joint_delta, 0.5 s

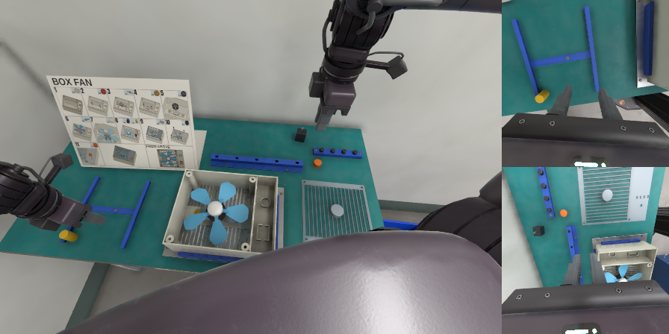R joints 147 58 -133 121 -84 27 78, 399 -284 294, 0 0 -100, -91 41 0, 15. L joints 113 72 -124 120 -68 -1 -82, 416 296 137, 10 -9 -99, -61 -79 1, 45. Torso joints 754. Base. Camera 120 -22 651, 51 -17 -85, -32 -95 0

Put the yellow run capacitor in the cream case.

R499498500499500500500500 L470601503336521543197495 B500500500
